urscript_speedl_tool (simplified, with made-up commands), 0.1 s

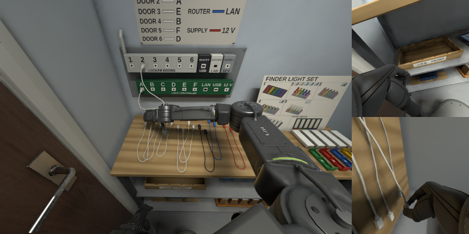R -132 447 508, 4 71 71, -100 0 5, 1, tips 13 30 104, 14 50 106, 6 38 53, -8 34 48, -18 34 44. L -103 666 102, 39 92 -8, 28 -20 -94, 81, tips 13 10 103, 18 -89 104, 3 -90 105, -11 -90 102, -24 -88 86. Base. Head -24 40. Camera 1327, 0 64 76, 100 0 0

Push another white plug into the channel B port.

right: speedl(in_tool([-0.146, -0.002, -0.136, 0.00, 0.00, 0.00]), a=5)
right: rq_move(254)
right: set_thumb([0.000, 0.000, 0.000])
right: set_index([0.000, 0.000, 0.000])
right: set_middle([0.000, 0.000, 0.000])
right: set_ring([0.000, 0.000, 0.000])
right: set_little([-0.003, 0.009, -0.010])
left: speedl(in_tool([0.000, 0.000, 0.000, 0.00, 0.00, 0.00]), a=5)
left: rq_move(0)
left: set_thumb([0.000, 0.000, 0.000])
left: set_index([0.000, 0.000, 0.000])
left: set_middle([0.000, 0.000, 0.000])
left: set_ring([0.000, 0.000, 0.000])
left: set_little([0.000, 0.000, 0.000])
set_base([0.000, 0.000, 0.00])
set_head([0.00, 0.00])
